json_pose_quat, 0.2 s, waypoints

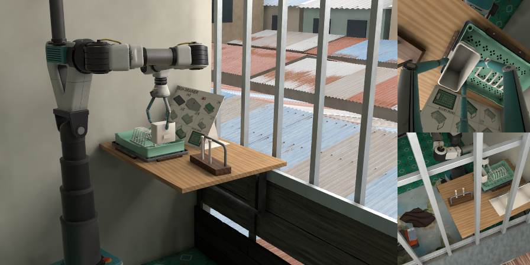R 487 20 152, 0 0 -100, 17 99 0, 61, tips 0 -45 199, 27 17 198, -29 17 199. Base. Camera -1052 -1757 751, 69 68 -26, 70 -71 0
{"arm": {"position": [0.487, 0.020, 0.152], "rotation": [0.001, -0.083, -0.997, 0.000], "gripper": 0.061, "thumb": [0.000, -0.045, 0.199], "index": [0.027, 0.017, 0.198], "middle": [-0.029, 0.017, 0.199]}, "base": [0.000, 0.000, 0.000]}

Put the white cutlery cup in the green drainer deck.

{"arm": {"position": [0.486, 0.021, 0.151], "rotation": [-0.004, -0.085, -0.996, 0.001], "gripper": 0.046, "thumb": [0.000, -0.025, 0.196], "index": [0.024, 0.004, 0.196], "middle": [-0.025, 0.004, 0.197]}}
